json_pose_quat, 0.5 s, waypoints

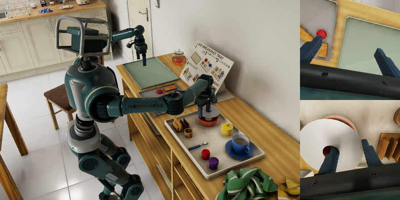R 581 -222 84, 0 0 -100, -96 -27 -1, 48. L 420 332 215, 0 0 -100, -1 100 0, 110. Base. Camera -90 -1250 976, 28 79 -55, 93 -37 -6
{"right": {"position": [0.581, -0.222, 0.084], "rotation": [0.003, -0.796, 0.605, -0.001], "gripper": 0.048}, "left": {"position": [0.420, 0.332, 0.215], "rotation": [0.000, 0.006, -1.000, 0.002], "gripper": 0.110}, "base": [0.000, 0.000, 0.000]}

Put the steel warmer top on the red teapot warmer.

{"right": {"position": [0.580, -0.225, 0.075], "rotation": [0.007, -0.796, 0.605, -0.001], "gripper": 0.039}}
